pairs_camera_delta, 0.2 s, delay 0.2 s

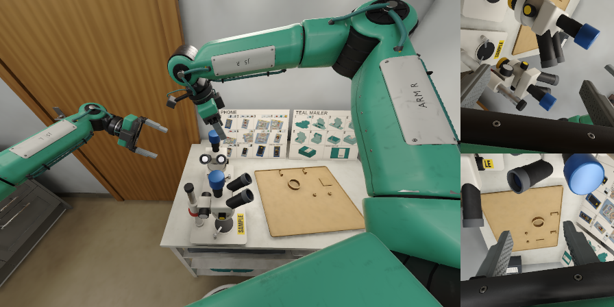R -31 -81 512, 35 61 72, -20 -70 69, 62. L -269 -39 576, 86 39 32, 49 -78 -38, 110. Base. Camera 690, 0 -73 -68

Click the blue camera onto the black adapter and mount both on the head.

R: position x=+30 y=+15 z=-52 rotation rx=-0.3 ry=+0.3 rz=-0.1 | L: position x=+0 y=+0 z=+0 rotation rx=+0.0 ry=-0.1 rz=+0.0 | base forward=+0 left=+0 turn_left=+0.0
